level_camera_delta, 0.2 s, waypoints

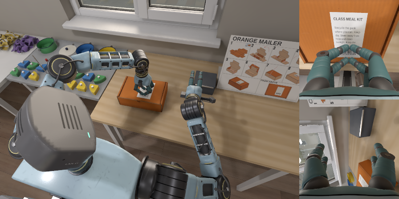R 170 643 528, 23 42 87, -11 91 -41, 112, tips 18 -66 131, 19 66 131, -19 66 131, -19 -66 131. L -78 717 570, 0 100 0, 97 0 -26, 0, tips 18 9 128, 19 -7 127, -19 -7 127, -19 6 127. Base. Camera 821, -6 81 58, 100 7 0

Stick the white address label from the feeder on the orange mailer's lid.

R499499501t500500500i500500500m500500500r500500500 L500500501500500499503t500506503i500493504m500493504r500507504 B500500500
